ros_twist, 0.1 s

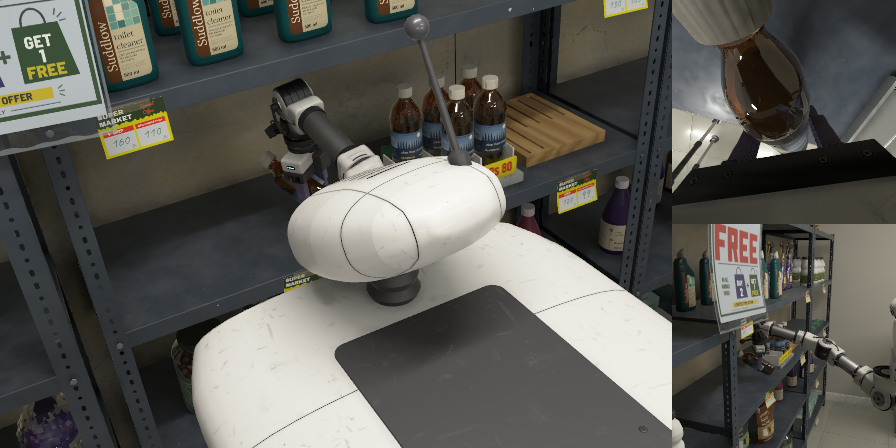R 897 -211 1085, 5 -11 -99, 58 -81 12, 59. Base. Camera -370 279 1881, 78 -32 -54, -44 -89 -10

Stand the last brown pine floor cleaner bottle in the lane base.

twist: {linear: {x: -0.027, y: -0.050, z: 0.020}, angular: {x: 0.30, y: -0.47, z: -0.93}}
gripper: {position: 0.050}
cmd_vel: {linear: {x: 0.000, y: 0.000}, angular: {z: 0.00}}
